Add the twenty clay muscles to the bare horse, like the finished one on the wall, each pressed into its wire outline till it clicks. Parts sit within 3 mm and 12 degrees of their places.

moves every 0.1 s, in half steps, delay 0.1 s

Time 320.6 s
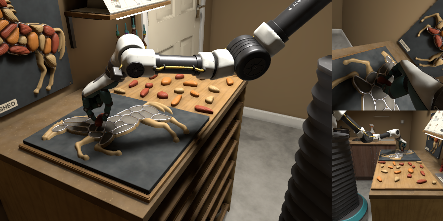C529 R446599427500600500400500507005t515533624i516562625m506545563r490542556l478542551e551555430

R503516499
hold
hold
hold
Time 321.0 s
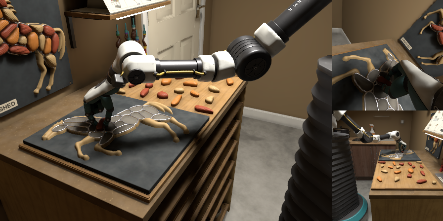C529 R447603427500600500400500507005t516533624i516562625m506545563r490542556l478542551e551555429

Rt501508498i501492498
Rt500503499i500497499
Rt500499500i500501500
Rt500497500i500503500
Rt500496500i500504500
hold
Rt500497500m500499503r500499502l500499502
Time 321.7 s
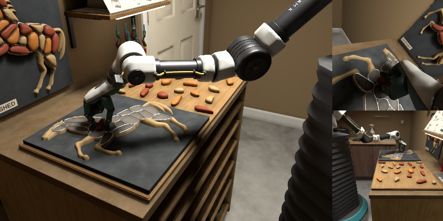C529 R447603427500600500400500507011t515529624i516566625m506545563r490542556l478542551e551555429

Rt500497500i500501500m500499507r500499504l500499503
Ri500501500m500498507r500497505l501498505
R503484499m500500506r500499506l500499503
R503472499m500500505l501498503
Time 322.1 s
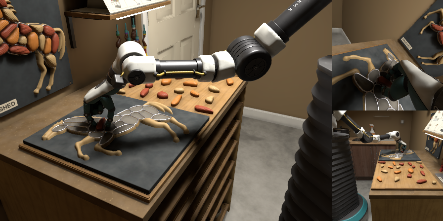C529 R447603427500600500400500507014t515526624i516567625m506543569r490540561l478540555e551555429

R503466499i499501500m500501503r500501503l501499503
R504474500m500500502r500500502
R503484499r500500502l500500502
Rm500500501
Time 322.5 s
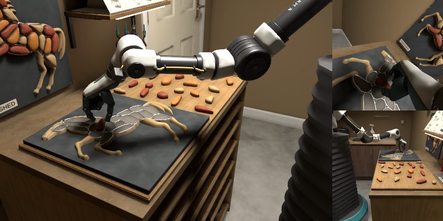C529 R447599427500600500400500507015t515526624i515569625m507543573r490540565l479539558e551555430

Rl500500501
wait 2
R491494495
R483494489
R474494484
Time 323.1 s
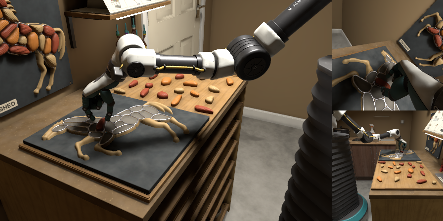C529 R446598427500600500400500507015t515526624i515569625m507543574r490540566l479539559e551555430

R476498484
R485500488
R496508494
R503520499
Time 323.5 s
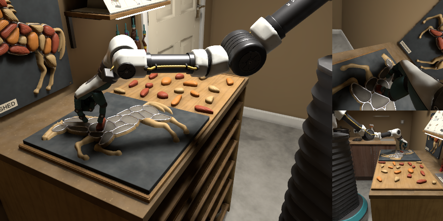C529 R441598424500600500400500507015t515526624i515569625m507543574r490540566l479539559e546550426

R504528501
R506510507
R506492517t500501501
R503490536
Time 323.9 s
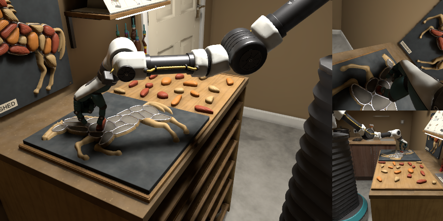C529 R441600424500600500400500507015t515526624i515569625m507543574r490540566l479539559e545550425

R502496546
R506514534
R508524514
R508510495t497500499
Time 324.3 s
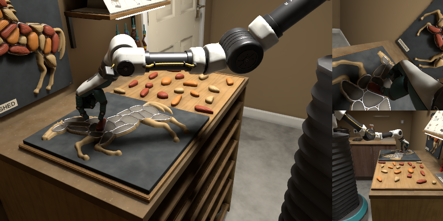C529 R441599431500600500400500507015t518525625i515569625m507543574r490540566l479539559e546550430

R506494485t495499499
R503490482t496497500
R499494480
R503514486t500499501
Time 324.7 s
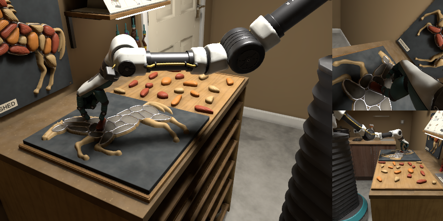C529 R441599430500600500400500507015t514526624i515569625m507543574r490540566l479539559e546550429

R505528491t501500500
R506532496
Rt504501500
Rt505501501
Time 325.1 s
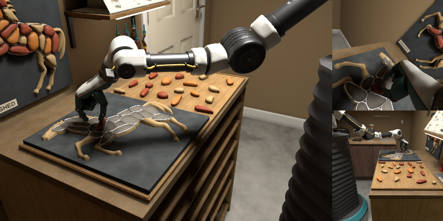C529 R441599428499600500400499507016t512525623i515569625m507543574r490540566l479539559e545549427

hold
R505518498t506501502
R506504496
R506494496t507501501
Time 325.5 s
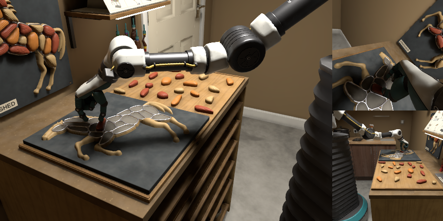C529 R441599428500600500400500507016t512525624i515569625m507543574r490540566l479539559e545549427

R506486496
R513484494501502503500
R523486496501504503500t499499500
R529496496499506502500t497499500
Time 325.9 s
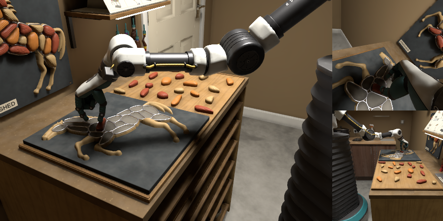C529 R442598428501600500400501508015t519526625i515569625m507543574r490540566l479539559e546551428

R529504498499506502500
R520512499500504500500t498500500
R510518497500502500500
R503518497
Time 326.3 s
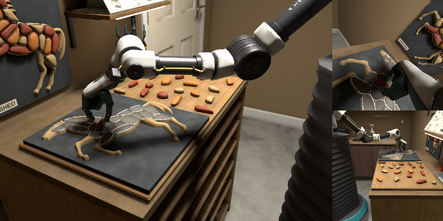C529 R446599428500600500401500511016t516525625i515569625m507543574r490540566l479539559e551555429

R503514499
R504506500
hold
R503496499
